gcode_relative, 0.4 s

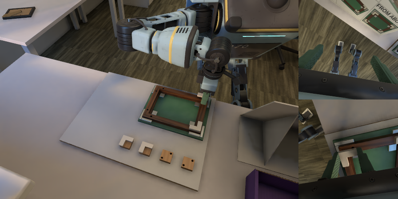R 406 -251 62, 1 0 -100, 94 -34 0, 39. L 427 67 256, 0 0 -100, 0 -100 0, 110. Base. Camera 887 -452 628, -64 -2 -77, -1 100 -2

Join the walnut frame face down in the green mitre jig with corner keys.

T1 G91 G1 X1.0 Y1.7 Z-10.1 A0.0 B0.0 C0.0 S29.2
